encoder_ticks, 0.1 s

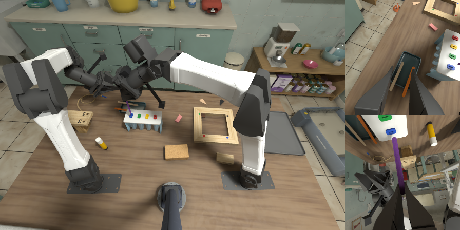R joints 56 23 69 36 68 -18, 312 170 214, 9 81 -58, -99 10 -2, 9. L joints -14 26 84 75 46 81, 453 243 155, 12 -69 -71, -99 -13 -4, 36. Camera -86 -1 637, 60 -1 -80, -2 -100 0
2689,2314,2839,2455,2823,1845,9,1890,2340,2998,2897,2568,2970,36

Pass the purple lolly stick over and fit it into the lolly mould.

2689,2321,2839,2447,2831,1851,0,1889,2339,2998,2897,2568,2970,36
